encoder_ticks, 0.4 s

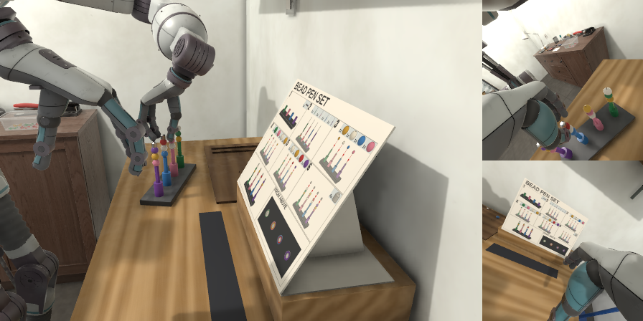R joints 67 85 -75 136 -136 60 -118, 489 -348 288, 0 0 -100, 100 0 0, 119, tips 21 -14 152, 30 130 154, 6 130 155. L joints 86 36 -102 101 106 -98 -130, 485 137 176, -1 0 -100, 96 -29 -1, 26, tips 21 -37 153, 33 -83 154, 9 -84 154. Torso joints 566. Base. Camera 720 -845 482, -1 93 -37, 100 1 -1
2806,3020,1197,3594,506,2735,710,119,21,-14,152,30,130,154,6,130,155,3027,2456,887,3202,3249,935,565,26,21,-37,153,33,-83,154,9,-84,154,566,0,0,2048

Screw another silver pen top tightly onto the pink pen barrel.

2806,3020,1197,3594,506,2735,710,119,21,-14,152,30,130,154,6,130,155,3032,2459,891,3208,3255,930,570,24,21,-36,153,34,-80,155,9,-81,155,566,0,0,2048
